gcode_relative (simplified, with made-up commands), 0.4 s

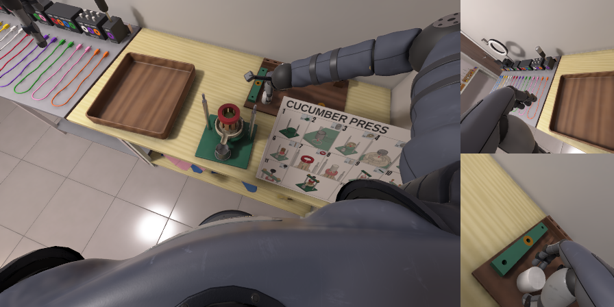R 594 -271 52, 0 0 -100, 95 -30 0, 48, tips 15 15 125, 24 78 126, 6 78 125, -10 40 66, -22 39 59. L 552 269 430, 1 0 -100, -97 -26 -1, 96, tips 15 12 123, 21 -106 124, 4 -106 125, -13 -107 122, -28 -104 102. Base. Head -12 66. Camera 108 -12 658, 40 -8 -91, -21 -98 0

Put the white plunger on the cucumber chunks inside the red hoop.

T1 G91 G1 X0.0 Y0.0 Z0.0 A0.0 B0.0 C0.0 S30.9
T1 M100 (thumb) 0.1 4.5 0.0
T1 M100 (index) 0.0 -5.8 0.0
T1 M100 (middle) 0.0 -4.9 0.0
